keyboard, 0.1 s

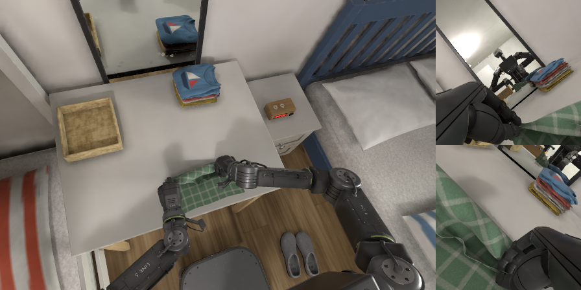R 146 936 295, -6 99 -11, -37 8 92, 4, tips 13 30 104, 19 46 105, 5 46 104, -8 34 53, -18 33 48. L -20 846 223, -9 78 61, 21 62 -76, 0, tips 12 -33 105, 21 -41 105, 4 -39 105, -9 -36 47, -19 -35 43. Base. Camera 1748, 14 91 39, 99 -15 0

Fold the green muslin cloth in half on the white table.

R> x4 thumb 1 5 -2 index 0 -2 -1 middle 0 -3 -2 little 1 0 -1
